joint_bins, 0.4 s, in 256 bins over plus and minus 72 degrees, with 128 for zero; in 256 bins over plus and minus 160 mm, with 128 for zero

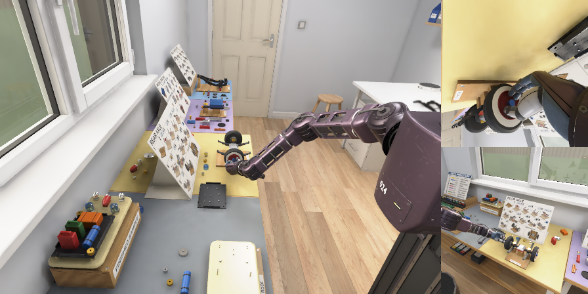R joints 45 59 -89 72 -1 -66 -1, 453 -554 66, 3 -100 0, 71 2 -70, 21, tips 12 22 105, 20 55 106, 5 56 105, -8 36 50, -18 33 45. Torso joints 698. Base. Camera 491 467 734, 2 -86 -50, -100 -5 3

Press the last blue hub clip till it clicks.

128 128 128 129 128 127 128 61 128 129 128 128 127 128 128 127 128 128 126 131 128 129 129 128 128 128 128
